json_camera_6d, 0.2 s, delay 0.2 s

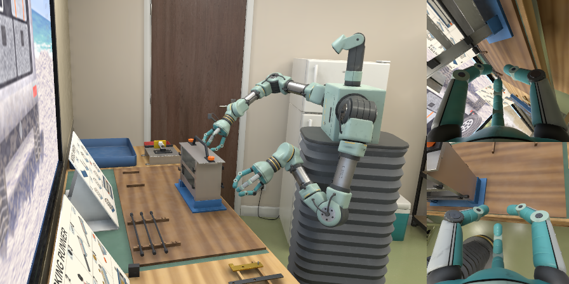R -23 16 1834, -59 76 -27, 1 33 94, 38, tips 0 -27 146, 23 14 146, -24 14 146. L 100 182 1420, -81 57 -13, 49 79 38, 25, tips 0 20 147, 18 -10 146, -18 -10 147. Base. Camera 611, 4 -97 -23
{"right": {"position": [-0.023, 0.016, 1.834], "rotation": [-0.810, -0.552, 0.200, 0.006, 0.332, 0.943], "gripper": 0.038, "thumb": [0.000, -0.027, 0.146], "index": [0.023, 0.014, 0.146], "middle": [-0.024, 0.014, 0.146]}, "left": {"position": [0.100, 0.182, 1.420], "rotation": [-0.312, -0.244, 0.918, 0.490, 0.787, 0.376], "gripper": 0.025, "thumb": [0.000, 0.020, 0.147], "index": [0.018, -0.010, 0.146], "middle": [-0.018, -0.010, 0.147]}, "base": [0.000, 0.000, 0.000]}

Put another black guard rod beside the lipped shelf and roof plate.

{"right": {"position": [-0.023, 0.016, 1.834], "rotation": [-0.810, -0.552, 0.199, 0.006, 0.331, 0.944], "gripper": 0.038, "thumb": [0.000, -0.026, 0.146], "index": [0.023, 0.014, 0.146], "middle": [-0.024, 0.015, 0.146]}, "left": {"position": [0.090, 0.212, 1.317], "rotation": [-0.311, -0.237, 0.920, 0.639, 0.665, 0.387], "gripper": 0.025, "thumb": [0.000, 0.020, 0.147], "index": [0.018, -0.011, 0.147], "middle": [-0.018, -0.010, 0.147]}, "base": [0.000, 0.000, 0.000]}
